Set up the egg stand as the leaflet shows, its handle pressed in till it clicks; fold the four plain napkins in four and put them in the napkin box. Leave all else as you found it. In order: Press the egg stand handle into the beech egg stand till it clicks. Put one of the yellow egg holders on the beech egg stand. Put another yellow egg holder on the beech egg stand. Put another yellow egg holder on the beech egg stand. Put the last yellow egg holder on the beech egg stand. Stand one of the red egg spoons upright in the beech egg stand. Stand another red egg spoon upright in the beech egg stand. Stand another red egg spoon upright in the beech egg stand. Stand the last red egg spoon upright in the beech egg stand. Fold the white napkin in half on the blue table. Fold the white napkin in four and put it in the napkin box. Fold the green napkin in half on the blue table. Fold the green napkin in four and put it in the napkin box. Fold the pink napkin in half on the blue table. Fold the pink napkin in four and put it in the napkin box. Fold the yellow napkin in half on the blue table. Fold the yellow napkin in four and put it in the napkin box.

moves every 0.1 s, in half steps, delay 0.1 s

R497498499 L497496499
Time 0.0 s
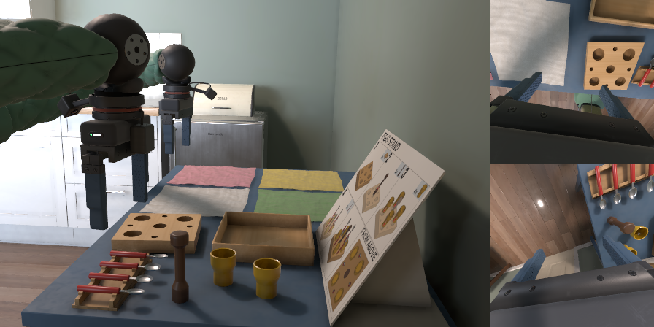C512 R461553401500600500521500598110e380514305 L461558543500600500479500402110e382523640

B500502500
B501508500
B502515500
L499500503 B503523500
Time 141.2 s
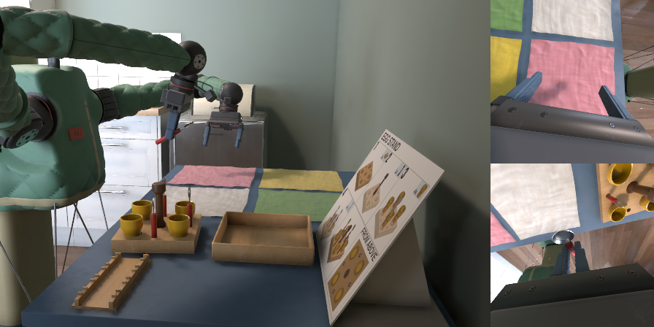C512 R453554562474597502492500400011e373489478 L482578665486582444403500526109e445532814

B497520499
B499512500
hold
hold
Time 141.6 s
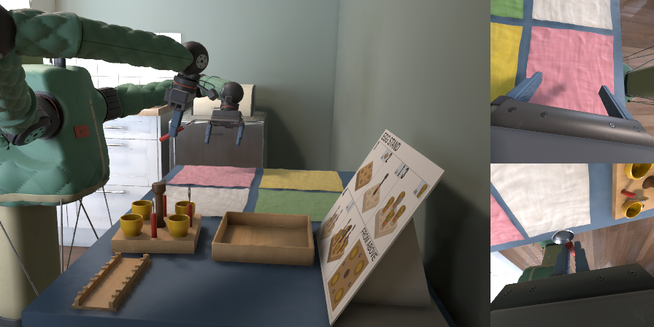C512 R453554570474597502492500400011e374489484 L482578672485582444403500526109e446532820

hold
hold
hold
hold
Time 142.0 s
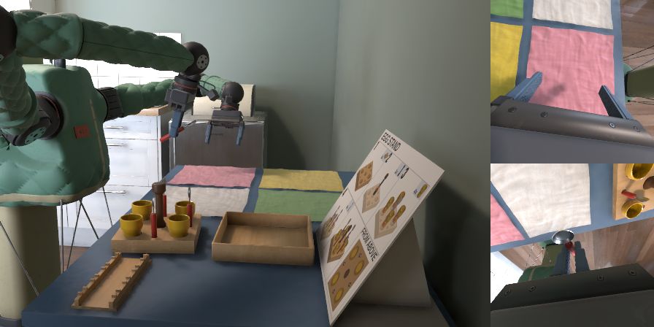C512 R453554570474597502492500400011e374488484 L482578672486582444403500526109e445532821

hold
hold
R495498491500500496500 L496498493
R492500482500500491500 L495498487
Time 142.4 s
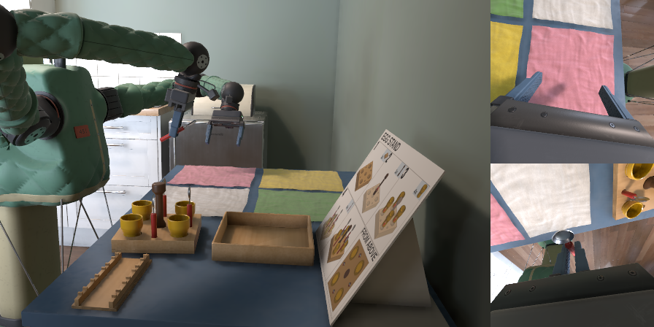C512 R453554569475597502492500400011e373489484 L482578671485582444403500526109e446532820

R485502465500498484500 L495496473502498499500
R480504447499496478500 L492496461502498499495
R476506431498496471500e420550457 L489496451502496499500
R477506424498496467500e407562455 L489498447502496499493
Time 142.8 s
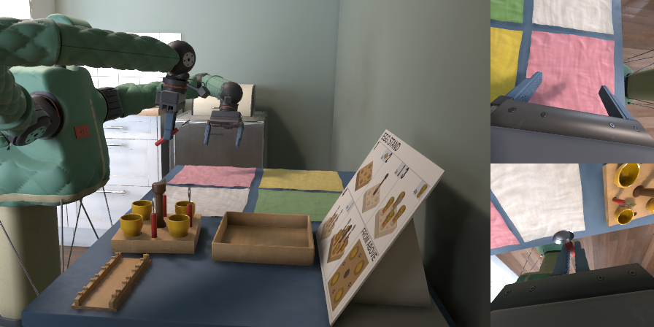C512 R450555559490600501494500400011e359497476 L481578664487582445403500524104e451530815

R474506423499496464500e398576456 L489498442502496499497
R475506425497496465500e401586461 L490498444503496501496
R476506427498496467500e402594467 L491498446504496500500
R477508428498496467500e401600474 L491498446502496499497
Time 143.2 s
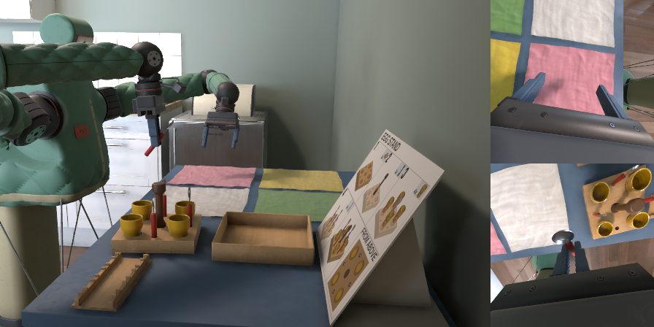C512 R445557542516599500497500400011e336516467 L479578652488584446402500521098e460526805

R479512429499498464500 L491498446502498499500
R482514434499498464500 L490498448502498499497e538480445
R483516436500498466500 L492498448502496499500e537480443
R484518438500498466500 L492496448502496499497e535482444
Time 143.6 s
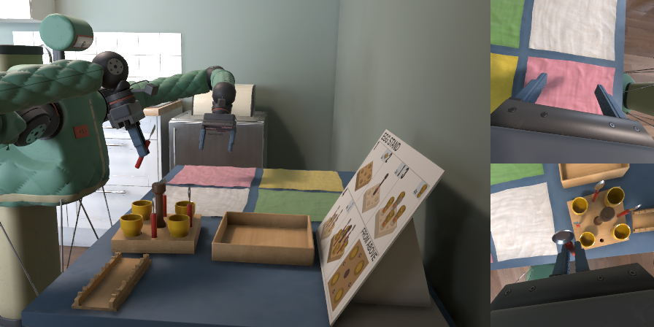C512 R441561527541591500499501400011e314541465 L477578640490585448402500519092e468521794

R484520438499498464500 L492498448502496499500e535484440
R484520438498498467500 L490496448502496499497e533482439
R484524442499498469500 L490498448502496499500e532482437
R488530449500498470500 L490498448503496501497
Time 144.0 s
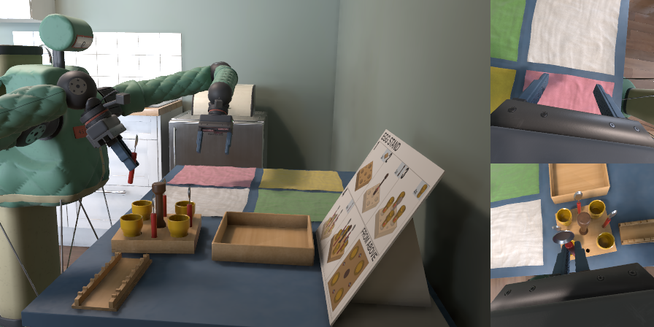C512 R438566514562579500500500400011e294566470 L476578628492585449401500516086e474516782

R493546463499500478500e443580533 L491498446
R498560476499500487500 L492498448502496499500
R501564490501500493500e467510516 L491498455
R502564499e474488507 L492498461502498499497
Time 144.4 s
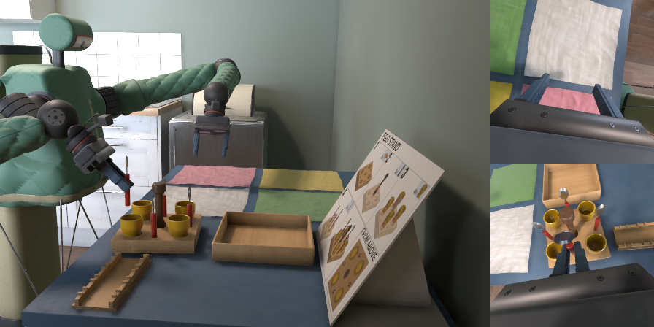C512 R438578507571571501501500400011e283579477 L474578617493586450401500514083e479513769

R501548502 L495496473
R501526502 L496496484500498500500
R499510503
L497498499
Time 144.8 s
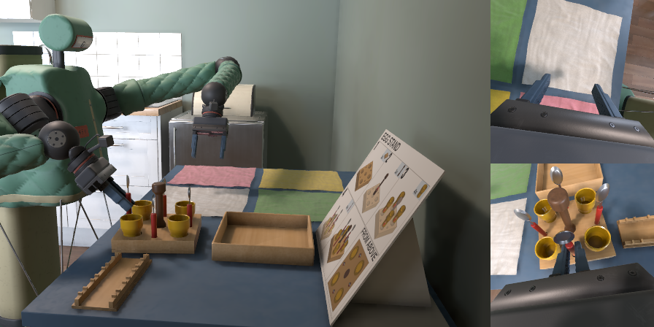C512 R438586507571571501501500400011e281578477 L473578612493587451401500513080e481512764

hold
hold
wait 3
R500494504 L498496505
hold
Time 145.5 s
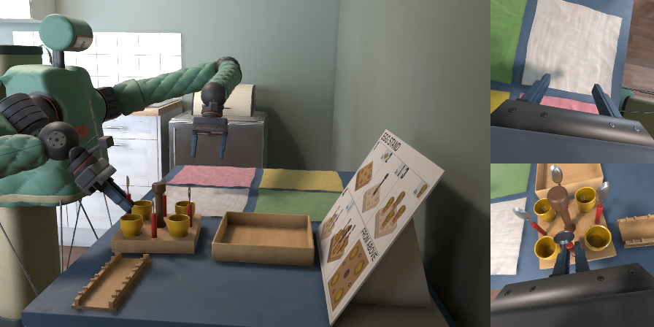C512 R438586507571571501501501400011e281577477 L473578612493587451401500513080e481512764

hold
R499496503
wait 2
R499498503 L499498503
R499500503e504484495
R499502503e502476495
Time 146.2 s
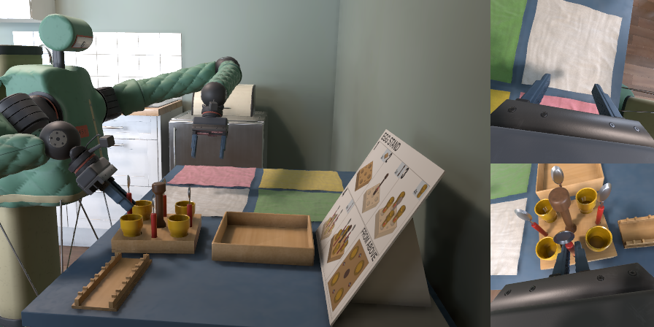C512 R438586508571571501501501400011e281576477 L473578612493587451401500513080e481512765

R498504501e500476496
R498506501
R499506503
R499506503
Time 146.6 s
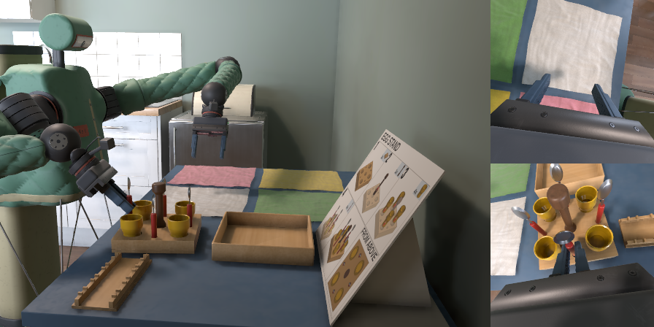C512 R438588508571571501501500400011e280574477 L473578612493587451401500513080e481512764

R499504503
R498504501
R498506501
R499506503
